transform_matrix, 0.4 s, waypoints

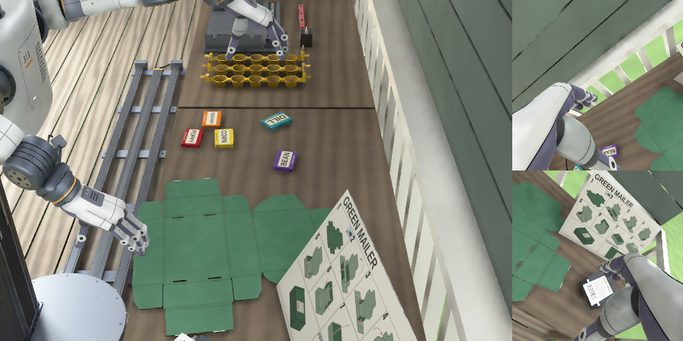R 371 -477 284, 0 0 -100, 100 0 0, 96, tips 15 -12 123, 21 106 124, 4 106 125, -13 107 122, -28 104 102. L 645 -52 451, 0 0 -100, -100 0 0, 96, tips 15 12 123, 21 -106 124, 4 -106 125, -13 -107 122, -28 -104 102. Base. Camera 645 -1415 1135, 0 81 -59, 100 -1 -1
right matrix: 0.000 1.000 -0.001 0.371 1.000 0.000 0.001 -0.477 0.001 -0.001 -1.000 0.284; gripper: 0.096; thumb: 0.015 -0.012 0.123; index: 0.021 0.106 0.124; middle: 0.004 0.106 0.125; ring: -0.013 0.107 0.122; little: -0.028 0.104 0.102
left matrix: 0.000 -1.000 -0.001 0.645 -1.000 0.000 -0.001 -0.052 0.001 0.001 -1.000 0.451; gripper: 0.096; thumb: 0.015 0.012 0.123; index: 0.021 -0.106 0.124; middle: 0.004 -0.106 0.125; ring: -0.013 -0.107 0.122; little: -0.028 -0.104 0.102
base: 0.000 0.000 0.000

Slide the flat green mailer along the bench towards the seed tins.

right matrix: 0.000 1.000 0.000 0.370 1.000 0.000 0.001 -0.477 0.001 0.000 -1.000 0.284
left matrix: 0.000 -1.000 0.000 0.645 -1.000 0.000 0.000 -0.051 0.000 0.000 -1.000 0.451
base: -0.003 -0.095 0.034
